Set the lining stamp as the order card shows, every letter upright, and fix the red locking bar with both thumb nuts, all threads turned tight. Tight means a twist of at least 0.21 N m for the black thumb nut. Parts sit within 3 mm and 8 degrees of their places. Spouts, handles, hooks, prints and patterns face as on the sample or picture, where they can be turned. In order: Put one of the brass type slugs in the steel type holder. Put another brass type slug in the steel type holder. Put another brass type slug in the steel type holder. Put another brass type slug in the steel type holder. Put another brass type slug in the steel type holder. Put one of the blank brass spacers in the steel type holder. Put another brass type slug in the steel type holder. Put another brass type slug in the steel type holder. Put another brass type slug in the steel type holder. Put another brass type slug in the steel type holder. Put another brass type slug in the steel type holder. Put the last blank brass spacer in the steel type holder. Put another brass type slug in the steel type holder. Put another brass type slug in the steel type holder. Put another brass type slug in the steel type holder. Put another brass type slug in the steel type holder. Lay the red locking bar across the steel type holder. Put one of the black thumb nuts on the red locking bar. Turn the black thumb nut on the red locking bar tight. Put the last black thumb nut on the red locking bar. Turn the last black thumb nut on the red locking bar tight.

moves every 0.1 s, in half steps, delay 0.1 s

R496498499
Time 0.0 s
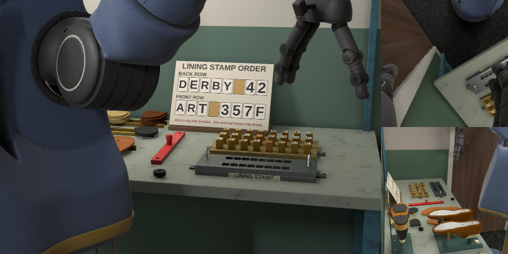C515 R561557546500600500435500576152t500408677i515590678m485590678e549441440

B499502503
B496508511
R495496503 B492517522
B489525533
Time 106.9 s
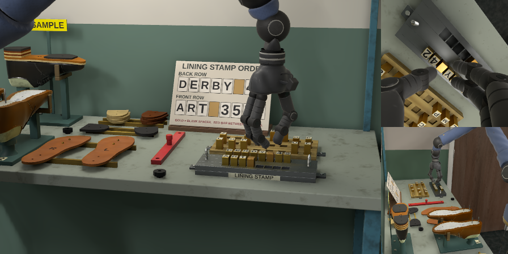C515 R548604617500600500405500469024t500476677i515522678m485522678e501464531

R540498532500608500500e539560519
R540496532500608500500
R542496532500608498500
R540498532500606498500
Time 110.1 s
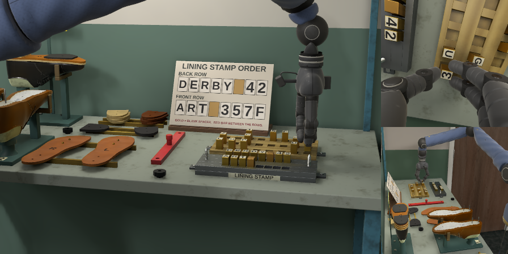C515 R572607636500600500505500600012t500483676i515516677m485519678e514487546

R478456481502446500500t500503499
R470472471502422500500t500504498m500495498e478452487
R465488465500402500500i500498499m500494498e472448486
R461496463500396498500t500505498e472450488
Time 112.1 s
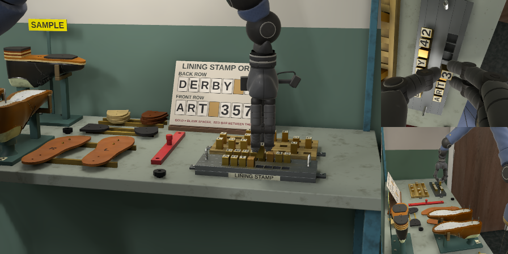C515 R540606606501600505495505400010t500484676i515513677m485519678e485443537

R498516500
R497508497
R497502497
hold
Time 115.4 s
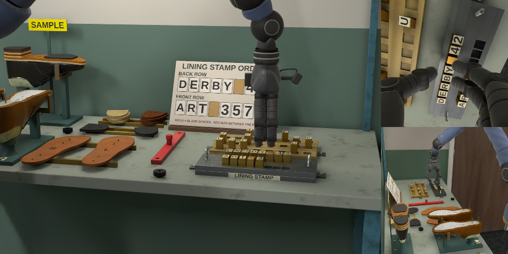C515 R545605626500600499493499400023t500477677i515522678m485523678e490448554

R520496595502506498500
R520494593502508498500
R520496593502508500500e515538577
R520496593502506500500
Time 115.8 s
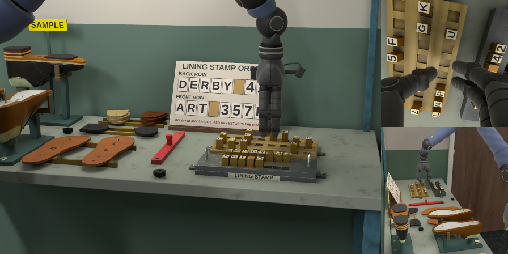C515 R550605647499600499488499401023t500476677i515522678m485523678e493454569

R519496588500506498500
R517496580500506498500
R513498560502504498500
R508504539
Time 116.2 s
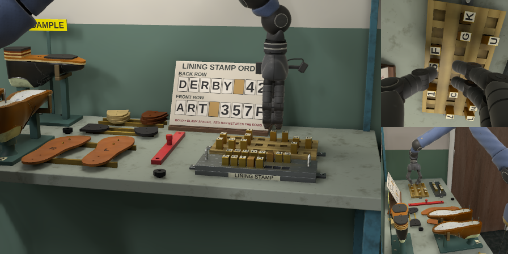C515 R554605664500600499483499401023t500476677i515522678m485523678e494460584

R502514519502502498500
R499524504
R498526498
R497522497
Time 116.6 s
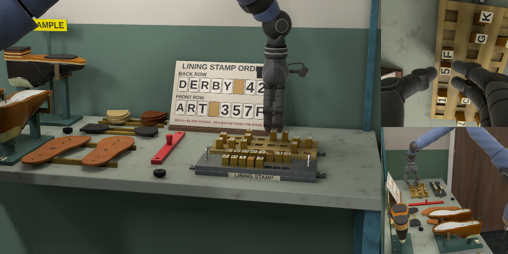C515 R555610667500600499483499402023t500476677i515522678m485523678e495464587

R497510497
hold
hold
hold
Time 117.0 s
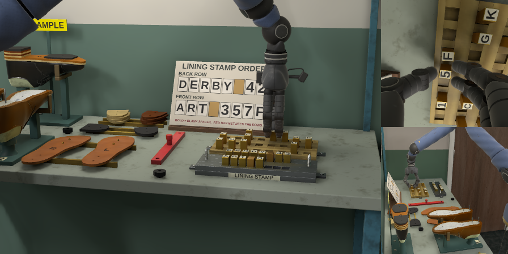C515 R555612667500600500483500402023t500476677i515522678m485523678e496465587

R498498500500494500500t500503500i500497500m500496500
R498500500500490500500t500505500i500495500m500494500
R496500499500488500500t500505500i500495500
R497498497500490500500t500505500i500495500m500495500
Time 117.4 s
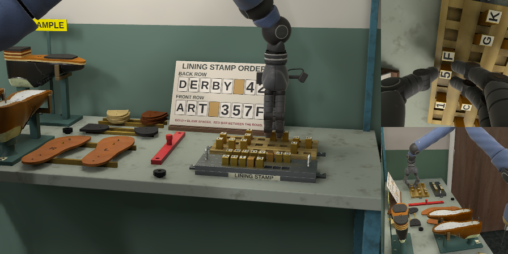C515 R555613667500600500489500401016t500480677i515518678m485519679e496464588

R498498498500494500500t500502499i500499499m500498499
Rt500504498i500497498m500496498
hold
Rt500506498i500496499m500495498
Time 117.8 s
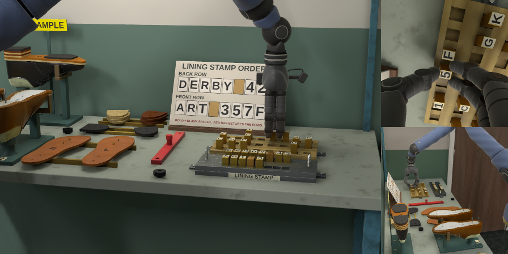C515 R555613667500600499491499400013t500481676i515517677m485518678e495464588

hold
R497494497
R497490497m500494499
R498480500t500503499i500499500m500495499
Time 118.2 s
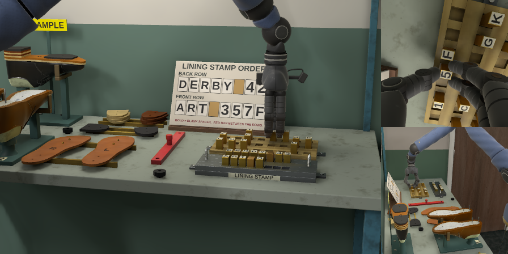C515 R555612667500600499491499400012t500482676i515515677m485518678e495464588

R498464500
R497452493
R494452472t500504499m500494498
R491458447502498498500
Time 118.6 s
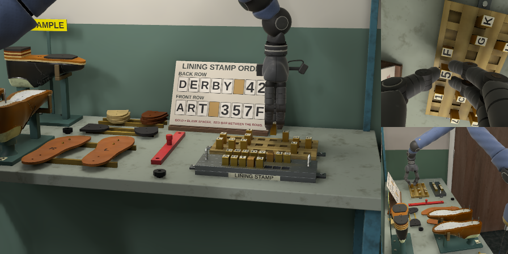C515 R554604665500600500491500400012t500482676i515515678m485518679e493459584

R488474424t500505498i500498499m500493497
R484490406502498500500
R485496402502498500500t500506498m500492497
R485496400m500493498
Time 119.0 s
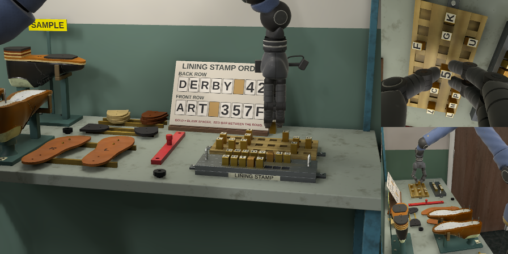C515 R552602646501600502493502400012t500482676i515515677m485518678e492452566

R483496400500498500500
R485496402
R485496402500498500500
R485496402502498500500
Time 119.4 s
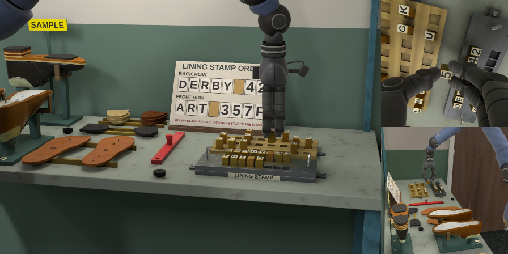C515 R548602624501600503495504400011t500483676i515515677m485518679e489447549

R484496406502498500500e484484443
R486496415
R490498436500498500500
R493506457
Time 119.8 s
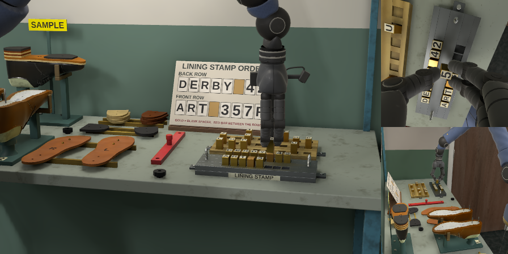C515 R545602607501600505496505400011t500483676i515515677m485518679e485443536

R495516478
R495522495
R496522499
R498516500i500499500m500491497
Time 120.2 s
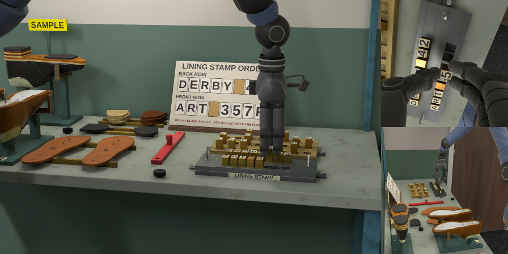C515 R544607604501600505496505400011t500483676i515515677m485518679e487445536

R498508498
hold
R496498499
hold
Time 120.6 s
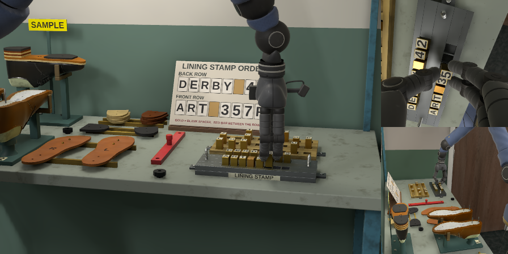C515 R544609604501600505496505400011t500483676i515515677m485518678e488446536

R498496498
hold
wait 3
R496498499
R496502499
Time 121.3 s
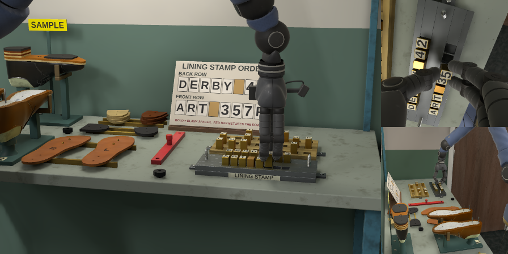C515 R544609604501600505496505400011t500483676i515515677m485518678e488446536

R494504499
R494506499
R497506497
R498506498
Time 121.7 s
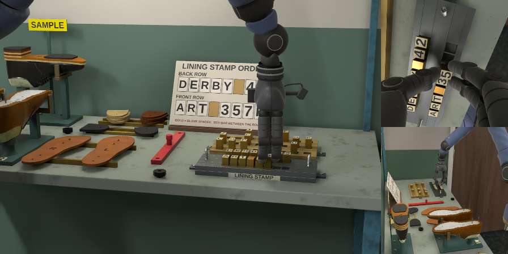C515 R544611604501600505496505400011t500483676i515515677m485518678e489447536

R498508498
R498506498
hold
hold
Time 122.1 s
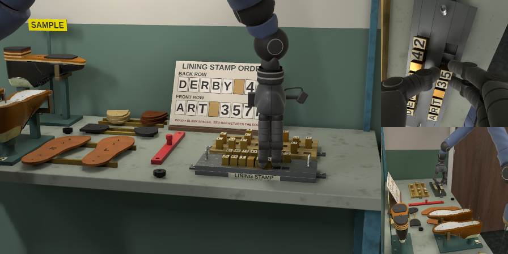C515 R544612604501600505496505400011t500483676i515515677m485517678e490448537

hold
R498498498500498498500t500503499i500500501m500496498
Rt500501500i500501500m500500501
Rt500498500i500502500m500502500
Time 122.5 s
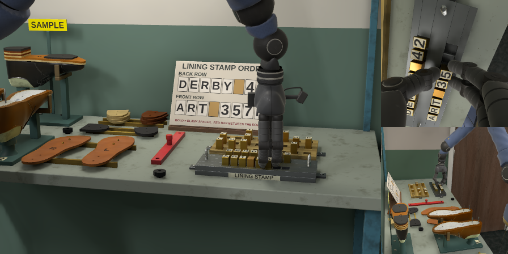C515 R544612604501600505497505400012t500482676i515515678m485518678e489448537

R498496500t500497500i500503500m500503500
R498490500494500501500t500496500i500505500m500504500
R498480500489500502500t500497500m500504500
R498468502t500498500
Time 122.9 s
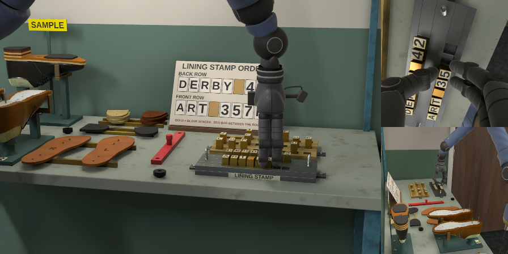C515 R544611604501600501497501400020t500478677i515519678m485522679e489447540

R496462501498504502500i500502500
R491466512500526500500i500502500
R486476528500550500500t500499500m500500499
R480488543500570500500m500499499
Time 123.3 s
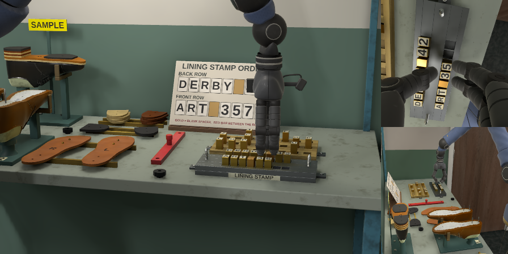C515 R542605608500600500478500403023t500477677i515521678m485523679e487445539

R476496550500586500500
R474498554500592500500
R474498554502592500500e536542506
R472496553502592500500i500501500
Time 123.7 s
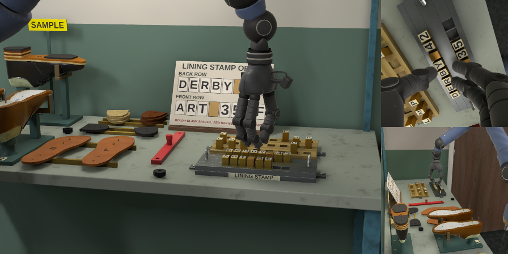C515 R538604620500600500421500438023t500476677i515522678m485522678e494453538

R472496553500592500500
R474498554500594502500
R476500554500594500500
R476498554500592500500e534550520
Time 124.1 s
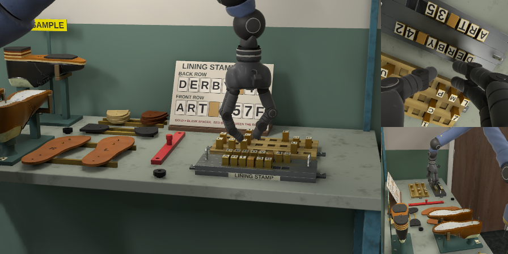C515 R533604632500600500400500505024t500476677i515522678m485522678e501462540

R472496553502592500500e532548523
R472496553502592500500
R474498552500592500500
R474498552500592500500
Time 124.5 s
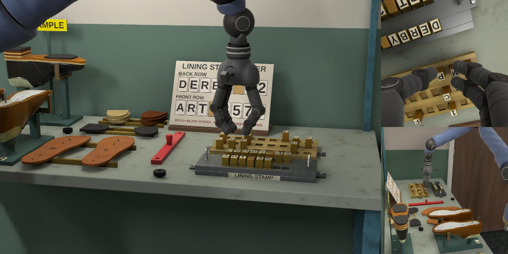C515 R527604644500600500427500568024t500476677i515522678m485522678e507472545

R474498552500592500500e525546536
R475496550500590500500e520540539
R475496550502584500500e516538538
R478498544502576500500
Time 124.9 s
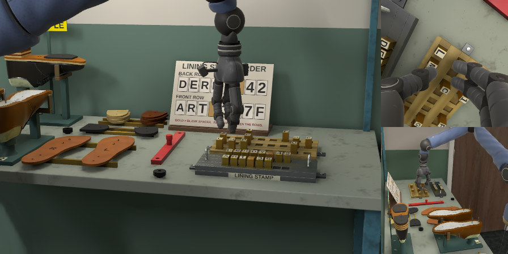C515 R522604656500600500486500599024t500476677i515522678m485522678e511480553

R483502531500558500500
R489508520500536500500
R494518507502518500500
R498526500
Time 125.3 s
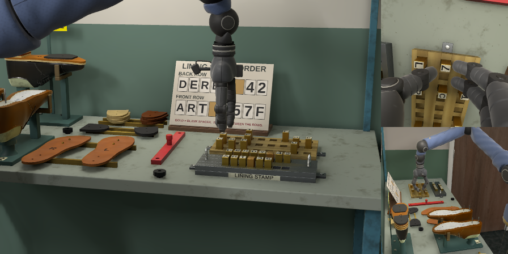C515 R520607661500600500518500598024t500476677i515522678m485522678e513485557

R498526498
R496518499
R496506499
hold
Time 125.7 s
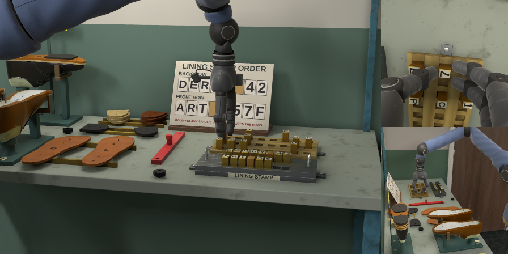C515 R520612661500600500518500598024t500476677i515522678m485522678e514488558

hold
hold
R498500498500494500500t500502500i500499500m500499500
R498500498500488500500t500505500i500496500m500495500
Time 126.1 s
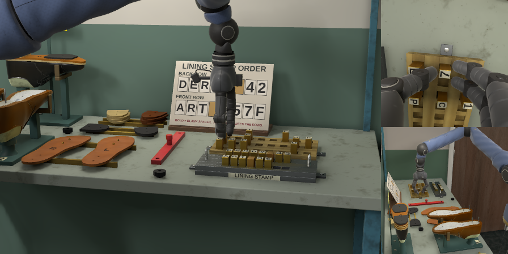C515 R520612661500600500516500599023t500477677i515522678m485522678e514488558

R498500498500486500500t500505500
R498498498500486500500t500505500i500496500m500495500
Rt500500499i500496500m500495500
Rt500499500i500496500m500501500
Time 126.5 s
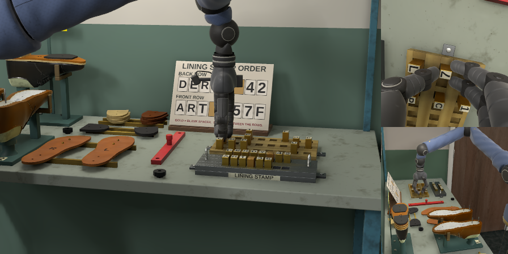C515 R520612661500600500507500600015t500481677i515518678m485518678e514487558

Ri500496501m500501500
Ri500496500
Ri500495500
Ri500494500
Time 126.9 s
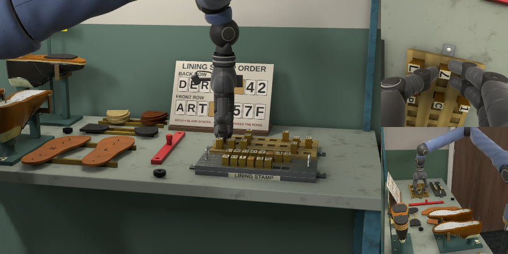C515 R520612661500600500507500600015t500479677i515514678m485519678e514487558

Ri500494500
Ri500494500
Rt500503499i500499499m500498499
Rt500505498i500499498m500497499
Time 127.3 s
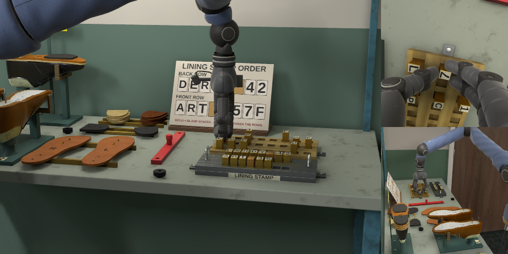C515 R520612661500600500507500600012t500479677i515509679m485519678e514487558

Rt500504499
Rt500504499i500499499m500496499
R497490497i500498500
R497480497t500504499m500495499
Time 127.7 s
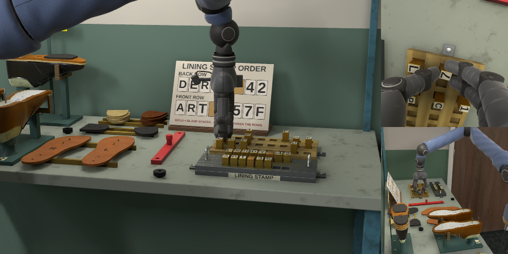C515 R520612661500600500507500600010t500482676i515509677m485518678e514487558

R498466498
R499454496500496500500
R506452483500472500500t500504498m500494498
R516458467500446498500t500505498i500498499e488468473
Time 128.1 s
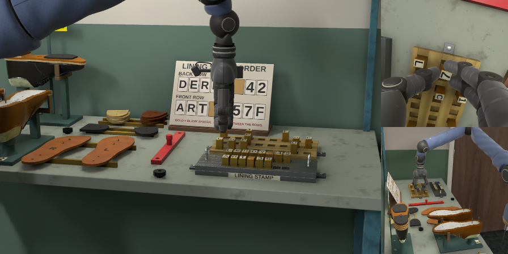C515 R521604659500600500498500600009t500482676i515508678m485518678e512482555

R523474452502428498500t500506498m500493498e486466462
R527488445500418498500
R527496443500412498500
R527496445500412498500
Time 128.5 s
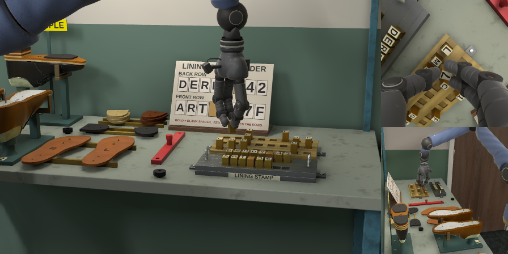C515 R527601648500600501442499581008t500482676i515507677m485518679e508474546

R529496443500412498500
R527494443500412498500e477460476
R527496443500410498500e474458480
R527496443501412496500
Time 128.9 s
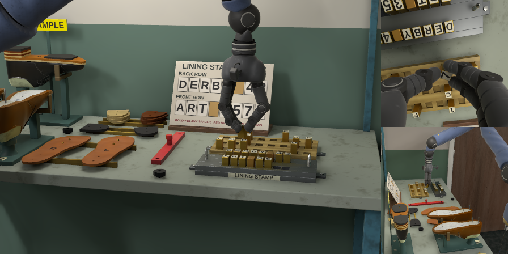C515 R533602636500600502403500526008t500483676i515507677m485518679e503465539

R527494445501412496500
R529494443501412496500
R527496443501412496500m500492497
R525496444501412496500
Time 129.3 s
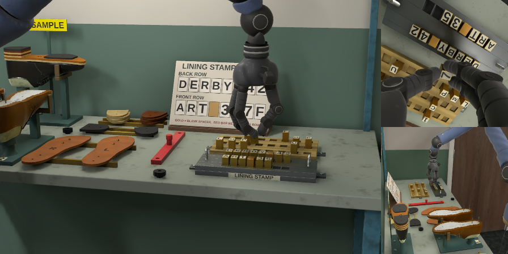C515 R539602623501600503408502460008t500483676i515507677m485518679e496456534

R527494443499412496500e473466502
R529494443499412496500e474466508
R527494445501410496500e476470507
R527496443501410496500
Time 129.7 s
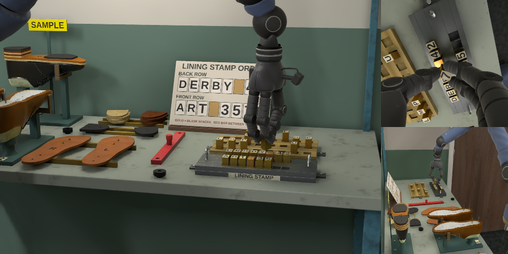C515 R546601611501600504454504411008t500482676i515507677m485518678e489448534

R524498450501424494500
R516504465501446496500
R507512479500470498500
R500522492500488498500
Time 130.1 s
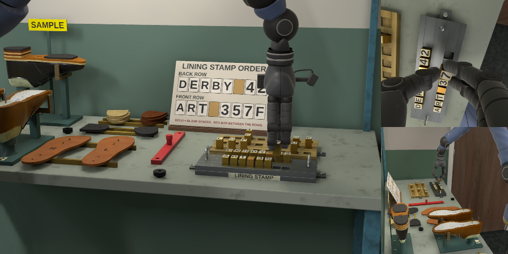C515 R550603603501600505495505400008t500482676i515507677m485518678e486445535

R497524497
R496518499
R496510499i500499500m500492497
R496504499
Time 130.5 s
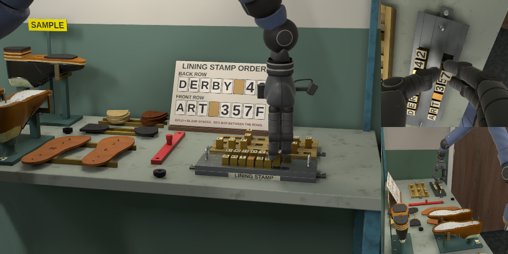C515 R549608603501600505497505400008t500482676i515507677m485518678e489447536

R498500498
hold
hold
R498496500
R498496500500494500500
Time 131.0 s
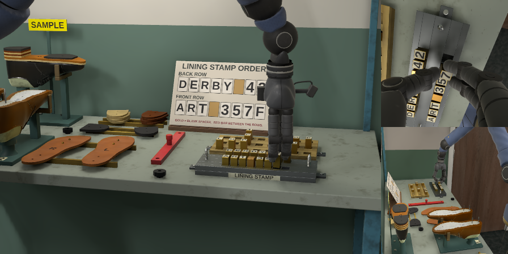C515 R549609603502600505497505400008t500482676i515507677m485518678e489447536

R498498498500486500500
R498500498500486500500
R497504497
R497506497
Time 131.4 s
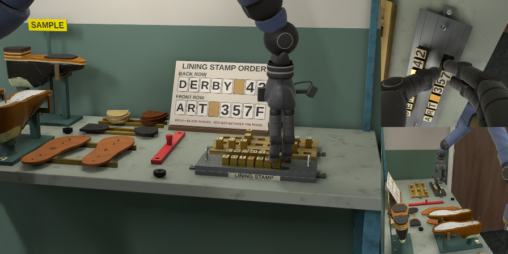C515 R549610603501600505504505400008t500482676i515507677m485518678e489447537

R498506500
R498506500
R498506498
R498504498
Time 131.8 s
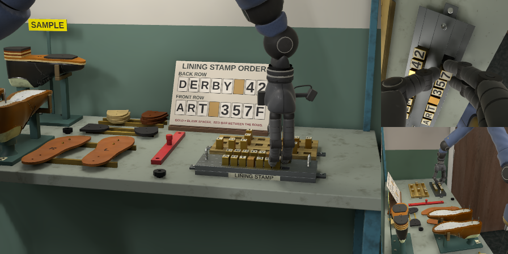C515 R549612603501600505504505400008t500482676i515507677m485518678e490449537

hold
Ri500501500m500492497
hold
Rt500505498
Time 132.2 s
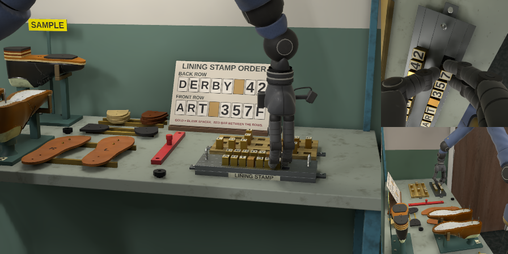C515 R549613603501600505504505400008t500482676i515508677m485518678e491449538

Rt500502499i500500501m500496498
Rt500499500i500499500m500501500
Rt500499500i500501500m500502500
Rt500498500i500503500m500503500
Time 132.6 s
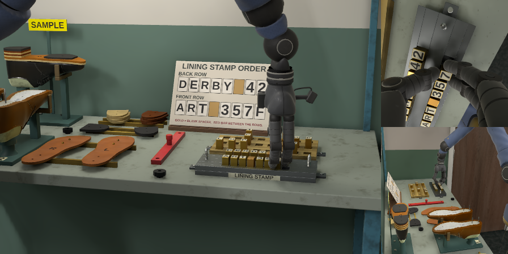C515 R549613603501600505504505400010t500481677i515507678m485519678e491449537

R498492500496500499500t500497500i500505500m500504500
R498484500492500500500t500494500i500512500m500505500
R498474502491500502500i500512500m500502500
R496464499
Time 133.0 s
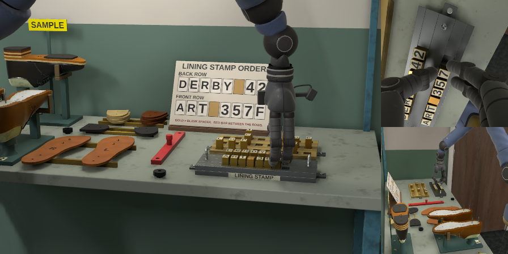C515 R549610603500600500504500400022t500475677i515517677m485523678e489447541

R499464514t500501500
R506474536500504500500
R512486564500508500500
R516494586500508500500
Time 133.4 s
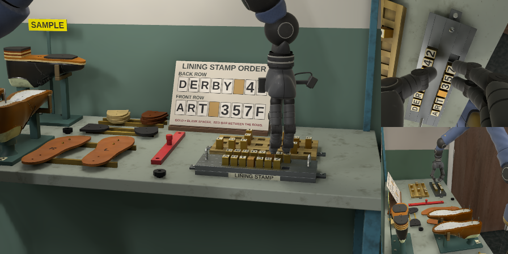C515 R551605611500600500501500400024t500476677i515522678m485523678e489447546

R518496594500508500500
R518496594500510500500
R516496594502510498500
R516496594502510498500
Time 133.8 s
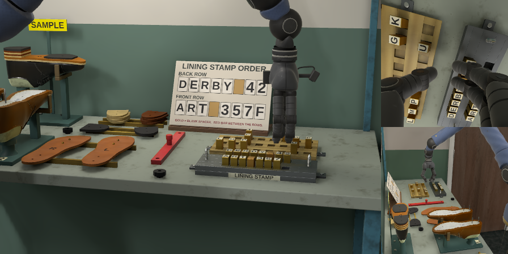C515 R556605632500600499494499400023t500476677i515522678m485523678e494453560

R517496596502510498500
R518498594500510498500
R517496590500508500500
R514494585502508500500
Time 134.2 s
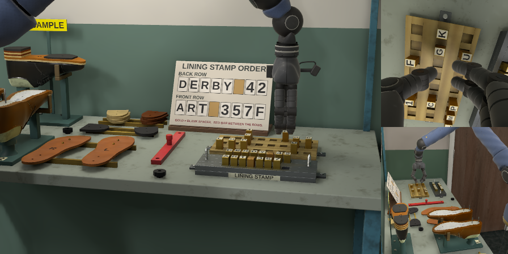C515 R560605654500600499487499401023t500476677i515522678m485523678e496460576

R509498568502508498500
R506502544
R503510525502502498500
R500522508
